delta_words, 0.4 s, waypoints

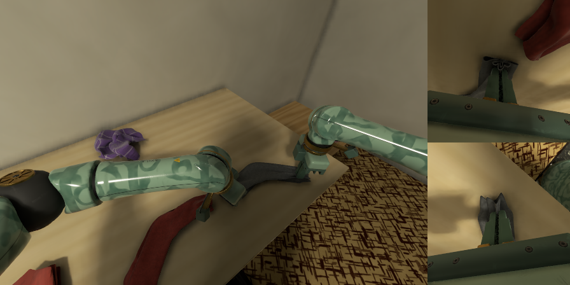R 276 485 344, 0 100 0, -10 0 -100, 3. L 48 485 277, 27 92 28, -73 0 68, 3. Base. Head -15 45. Camera 1286, 0 71 71, 100 0 0

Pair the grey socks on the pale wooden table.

R down 8 tipaway 0 open 15 L down 5 tipaway 0 open 10 B500500500
